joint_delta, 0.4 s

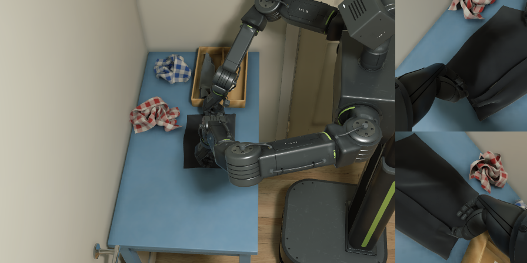R joints 93 27 -124 93 -109 50 -109, 519 -99 800, -33 -4 -94, 94 11 -33, 25, tips 12 20 104, 18 58 105, 4 58 105, -11 59 102, -23 60 92. L joints 94 28 -122 96 77 -57 80, 500 104 816, -41 -5 -91, -90 -10 42, 2, tips 13 -32 105, 18 -46 106, 3 -47 105, -11 -47 102, -23 -48 92. Torso joints 698. Base. Camera 271 971 2154, 18 -58 -79, -98 -20 -8

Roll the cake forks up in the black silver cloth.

R496514495532359480604500t500500500i500500500m500500500r500500500l500500500 L523505470550352517624515t500510500i500490500m500490500r500490500l500491500 T499 B500500500
